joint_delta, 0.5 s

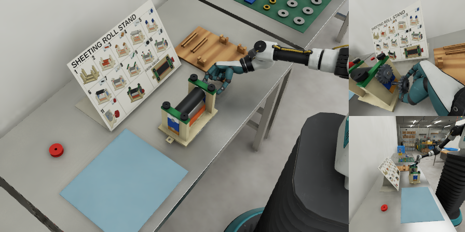R joints -3 40 78 107 -34 -8, 458 -360 57, 32 79 -52, 93 -37 2, 31, tips 12 13 124, 15 74 125, 6 45 62, -10 43 56, -22 41 51. Torso joints 451. Base. Camera 291 593 1233, 18 -54 -82, -95 -31 0

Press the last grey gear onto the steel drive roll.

R517497498437467582485t503521497i502481496r500500500l500500501 B500500500
